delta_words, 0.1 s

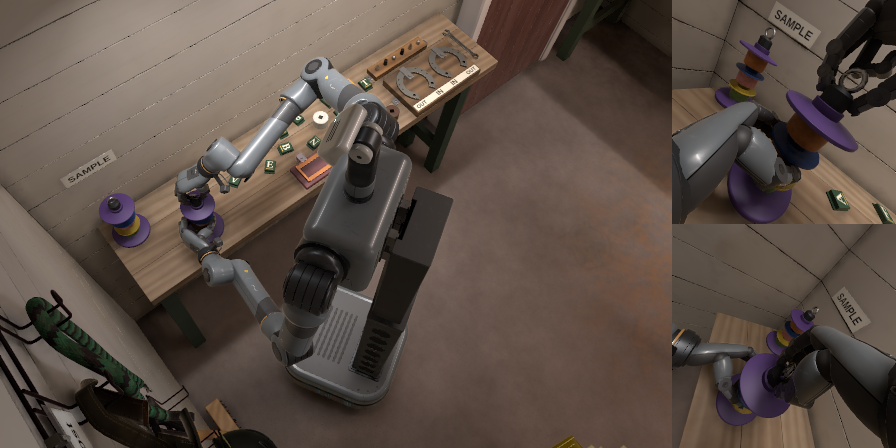R -352 1489 798, -1 100 -1, -98 -1 -17, 22, tips 12 27 123, 25 67 125, 6 64 124, -14 42 57. L -354 1602 791, 13 33 94, 99 1 -14, 48, tips 17 -14 123, 26 -78 125, 6 -79 125, -16 -88 121. Base. Camera 1685, 4 90 44, 100 -4 0

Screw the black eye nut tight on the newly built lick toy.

R near 1 tipaway 0 open 2t500498500i500500500m500501500r500500500 L down 6 near 1 ccw 1 close 15t503458487i499525494m500516496r496505500 B500500500
